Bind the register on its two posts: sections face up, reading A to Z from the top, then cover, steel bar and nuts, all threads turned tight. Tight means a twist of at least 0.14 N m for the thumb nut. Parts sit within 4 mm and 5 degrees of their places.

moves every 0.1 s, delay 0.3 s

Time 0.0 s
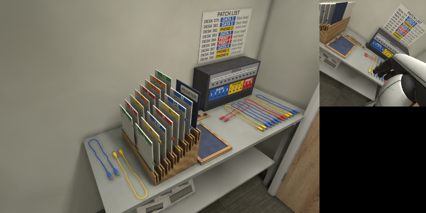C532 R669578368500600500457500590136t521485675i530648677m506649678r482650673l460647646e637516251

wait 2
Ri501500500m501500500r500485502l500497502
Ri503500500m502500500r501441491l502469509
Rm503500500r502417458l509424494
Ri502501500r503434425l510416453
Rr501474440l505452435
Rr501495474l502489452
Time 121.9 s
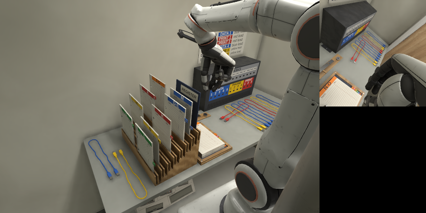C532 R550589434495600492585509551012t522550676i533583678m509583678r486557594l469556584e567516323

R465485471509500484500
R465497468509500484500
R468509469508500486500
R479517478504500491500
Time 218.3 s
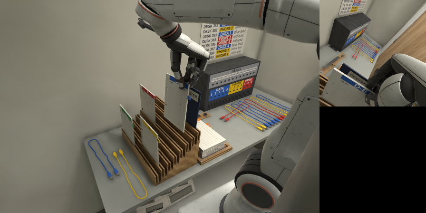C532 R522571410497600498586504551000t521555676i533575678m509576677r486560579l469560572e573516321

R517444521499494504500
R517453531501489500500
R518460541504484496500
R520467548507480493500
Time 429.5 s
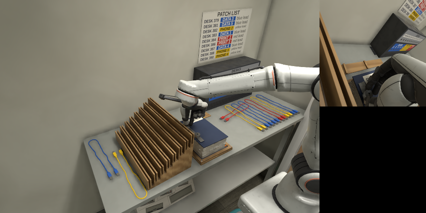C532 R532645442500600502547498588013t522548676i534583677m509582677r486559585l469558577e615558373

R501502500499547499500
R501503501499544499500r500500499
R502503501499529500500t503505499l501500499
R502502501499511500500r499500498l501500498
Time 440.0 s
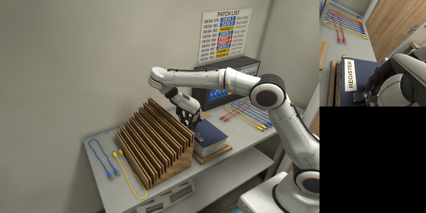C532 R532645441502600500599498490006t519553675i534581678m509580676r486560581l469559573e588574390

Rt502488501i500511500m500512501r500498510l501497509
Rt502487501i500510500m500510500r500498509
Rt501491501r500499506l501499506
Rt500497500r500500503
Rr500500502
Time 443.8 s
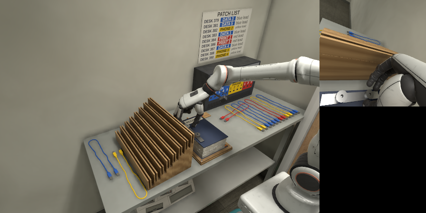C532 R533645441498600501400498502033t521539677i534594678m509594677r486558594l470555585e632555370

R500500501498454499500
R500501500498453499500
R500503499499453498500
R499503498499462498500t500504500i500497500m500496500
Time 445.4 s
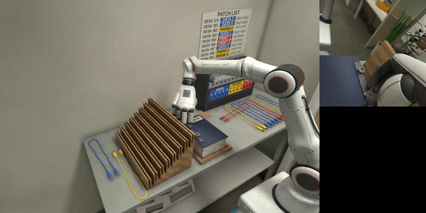C532 R532646442499600498472498404021t521545676i533587677m509587676r486558586l470557578e605569400

Rr500501501
Rt501505499r500500501
Rr500500501l501499501
hold
hold
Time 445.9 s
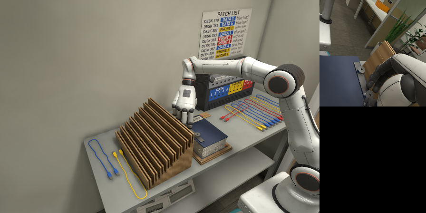C532 R532646442500600498472498404023t521544676i534588677m509588677r486559584l469558577e605569400

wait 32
R501500499500507500500
R501500499500524500500
R502499498500539500500
R502498498500547501500t501505499
R501498498501548502500t501506499i499499500m500499500r500501499l500501499
R501498498501547502500t501507499r500501498l500501498
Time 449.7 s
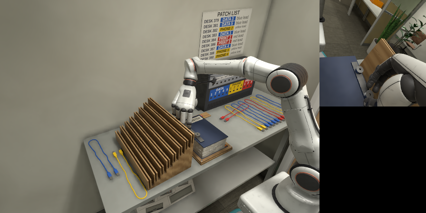C532 R532646442500600498458498409022t521545676i534588677m509588677r486559585l470557577e608567398

R501498498501544501500t502508498i500498500m500498499r500501497
R501499498502541501500t502509498i500497500m500497499r500501497l501501498
R501499498502535502500t502509498r499501497l500501498
R500498498502529502500l500501498
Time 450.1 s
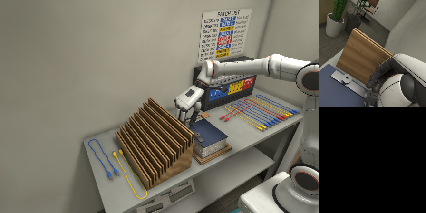C532 R532646442499600498409499458020t520546676i533588677m509587677r486559584l469558576e622558383

R500499499501526501500i500498499m500497499r500501498
R500499499501526500500t502508498
R500499499501524500500r500501499l501500499
R500499499502521500500
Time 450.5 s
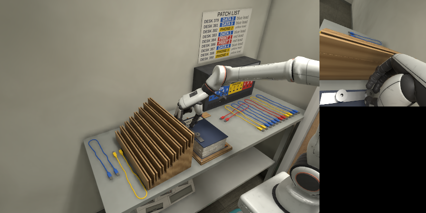C532 R532646442498600499401499510017t520548676i533586677m509586677r485560581l469559573e633555369

R500499499502520500500
R500499499501520500500
R500499499501520500500m500496499
R500499500501520500500t501507498
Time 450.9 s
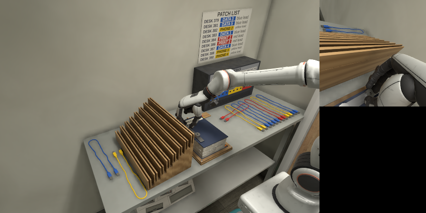C532 R532646441499600500411499545016t521549676i533585677m509586676r486561579l469559572e638555363

R501499500501521500500
R501499500501522500500i499497500
R500499500501521500500
R500499500501521499500
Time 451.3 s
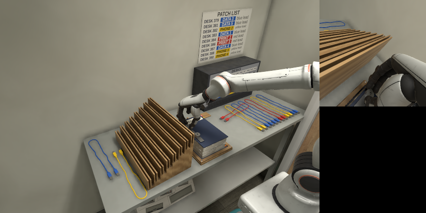C532 R532646441499600501428499569016t521549675i533586677m509586677r486561579l469559572e640555362

R501500500500526499500t500507498
R501500500500535499500t500502500i500499500m500499500r500500501l501500501
R501500501500541499500r500499503l501499503
R501501501500544499500t499501500i500498499r500498504
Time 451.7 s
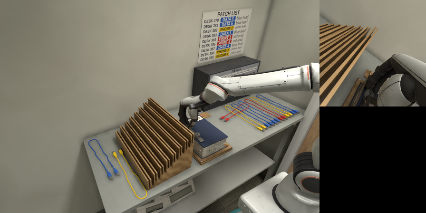C532 R532646441499600502458498591014t521550675i533585678m509585677r486561579l469559572e638555364

R501502500500546499500l501499503
R500502500500547498500t501503499r500499502l501499502
R500502500499548498500t503504499
R500502500499548498500r500500501
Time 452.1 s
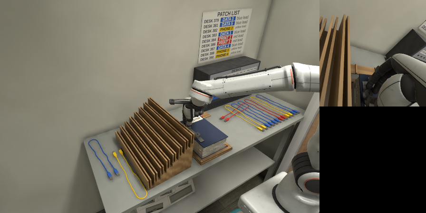C532 R532645442499600502512498599014t520550676i533585677m509584677r486560582l469558575e627556369

R501502500499550499500
R501503500498549499500t502503500m500499500
R501503500498547499500t502503500i500499500r499500499
R500503501498545499500t503504499m500498500r499501498l500500499
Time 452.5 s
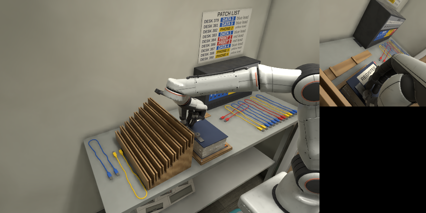C532 R532645441501600503581498559011t520552675i533584677m509584677r486559585l470557577e600564379

R501503501498529500500t503505499i500498500r500501497l500501498
R501504501499511500500t503506499i499498500m500498500r500501497l500501498
Rt503506499i499498500m500498499r500501497l500501498
R502503500i500498500l500501498
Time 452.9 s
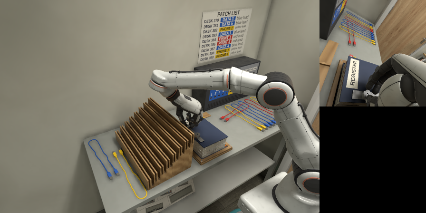C532 R532645441502600501600498501009t519553675i533583677m509583677r486559584l469557576e589572388

Rr500501498
Rt503503499m500499500
Rt502498500i500502500m500502501r500499502l501499502
Rt502490502i500508501m500508502r500499505l502496504
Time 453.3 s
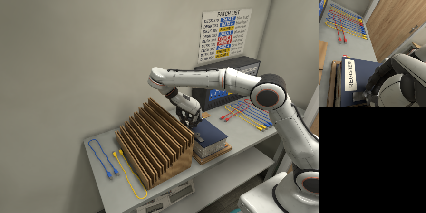C532 R532645441502600501600498491004t519556674i533581677m509581676r486560581l469559573e588574390

Rt502484503i501512501m500512502r500499508l501497509
Rt502483503i501510501m500510501r500498506l501498508
Rt502481503r500499503
Rt501481503r500500503l501500503
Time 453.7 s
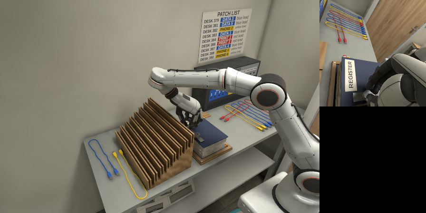C532 R532645441502600501600498491010t520555674i533586678m509586677r486559584l470556576e588574390

Rr500500503
Rt500501500r500500503
R502493499t500505500r500499502
R502488499499498501500r500499502
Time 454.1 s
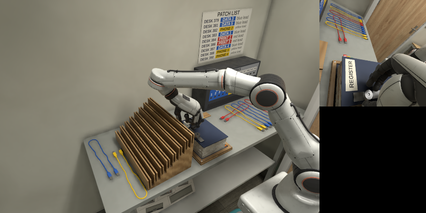C532 R532646441503600501600498491038t522535677i534593678m509593678r486558590l470555584e588574390

R502487500499486501500
R502489500500471502500
R502492499500461502500
R502495499500455502500
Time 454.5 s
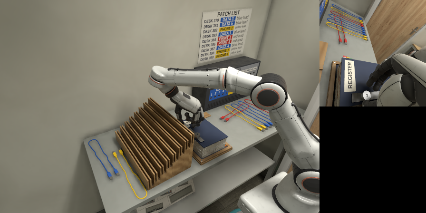C532 R532643441502600500600498495034t522538677i534593678m509593678r486557593l470555584e589574390

R501498500500454501500
R500498500501453501500
R500499499501461501500
R501499498501481501500
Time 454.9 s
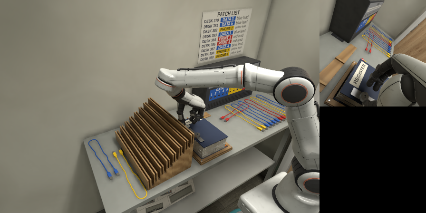C532 R533641442500600499585501553034t522539677i534594678m509593678r486557593l470555584e599565381

hold
hold
R501499500500500500500
hold
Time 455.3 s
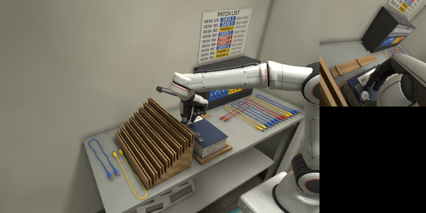C532 R532640442500600499554501584034t522539677i534594678m509593678r486557593l470555584e613559374

hold
hold
hold
R502500501
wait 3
R507499502
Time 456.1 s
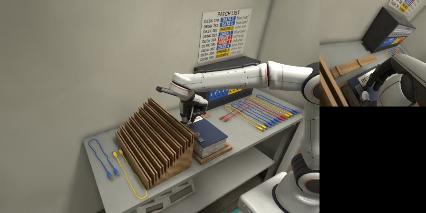C532 R532640442500600499554500584034t522539677i534594678m509593678r486557593l470555584e613559374

R512499505
R514499507
R512499506
R509499504
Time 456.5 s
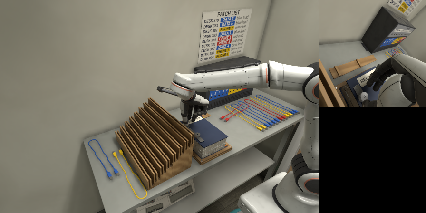C532 R534641443500600499554500584034t522539677i534594678m509593678r486557593l470555584e614558374

R504499501
hold
hold
hold
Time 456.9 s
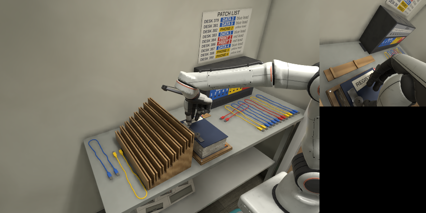C532 R538641445500600499554501584034t522539677i534594678m509593678r486557593l470555584e617558373

hold
Rt499499500i499503501m500499499
Rt499488502i498516503m499488492
Rt499470503i496530503m498471466
Rt500455499i493539499m499470443
Rt501464497i491532496m501486451
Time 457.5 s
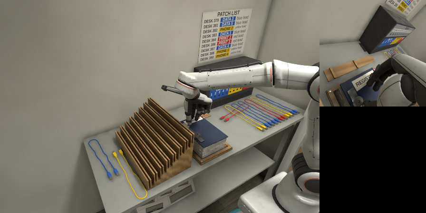C532 R538641445500600499554501584034t522539677i534594678m509593678r486557593l470555584e617558373

Rt501476495i492521495m502500469
Ri495511497m501501486
Rt500496499m500500493
Ri500501500
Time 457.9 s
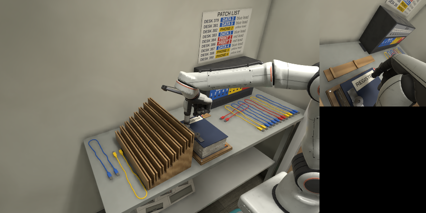C532 R538640445500600499554501584084t521494678i526638679m508560620r486557593l470555584e617558373

Rm500500499
R498499498t500511502i500495502
R493500496t500516502i500490502
R489501494t500514500i500490501
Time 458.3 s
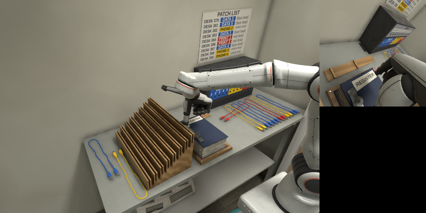C532 R538640445500600499554501584100t522484675i521649676m509562606r486557593l470555584e617558373

R489501493t500509499i500489500
R492500495t500509500i500489500
Rt500513500i500488500
Rt500513500i500488500
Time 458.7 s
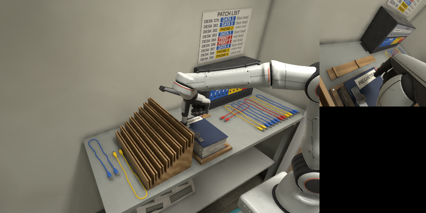C532 R535641443500600500554500584079t522500677i522638678m509562606r486557593l470555584e615558374

Rt500510500i500489500
Rt500510500i500488500
Rt500509500i500488500
Rt500509500i500488500
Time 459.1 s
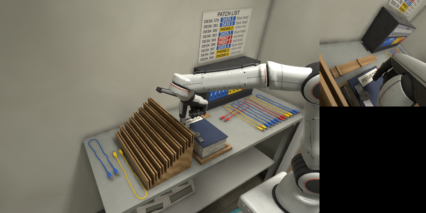C532 R532641442500600500554500584057t522514677i522622678m509562606r486557593l470555584e613559374

Rt500509500i500488500
Rt500509500i500488500
Rt500510500i500494500
Rt500503500i500494500
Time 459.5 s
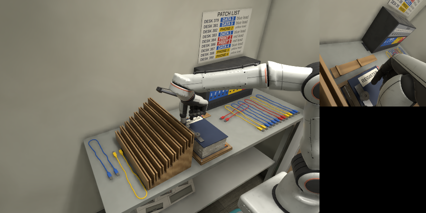C532 R532641442500600499554501584037t522526677i522607678m509562606r486557593l470555584e613559374

Rt499504500
Rt500501499i500497499
Rt500507499i500494499m500500497r500500498l500500498
R501500500t500499500i499499500m500501500r500500501l500500501
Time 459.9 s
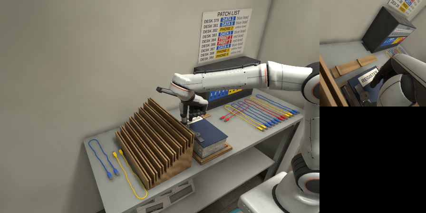C532 R532641442500600499554501584022t522536677i522596678m509562606r486557593l470555584e613559374

R501505500t500503500i500497500m500500499r499500500l500500499
R501510499t500499500i500502500m500500502r500500501l500500501
R501513499
R501511500i499502500
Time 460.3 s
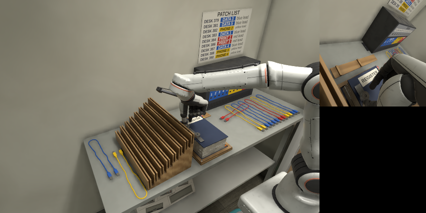C532 R532641442500600499554501584015t522540676i522591678m509562604r486557593l470555584e613559374

R502506500i499501500
R502502500
hold
hold
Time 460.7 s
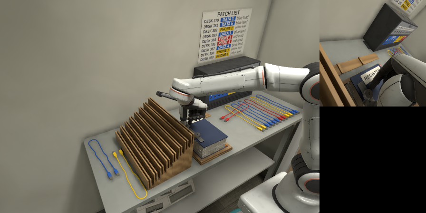C532 R532646442500600500554500584017t521539676i522593678m509562606r486557593l470555585e612559374

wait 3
R502499501t500501500i500498500
Rt500504500i500496500
Ri500496500
Ri500496500
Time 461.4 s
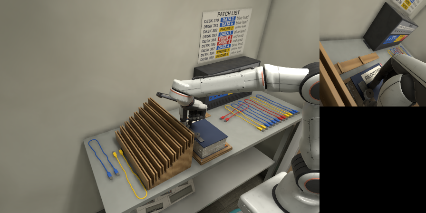C532 R532647442500600499554501584017t521539676i522593678m509562606r486557593l470555585e612559374

Rt500503500i500496500
R501499500i501496500
Rt500499500i500499500
Rt500508498i501490497m500500498r500500498l501500498
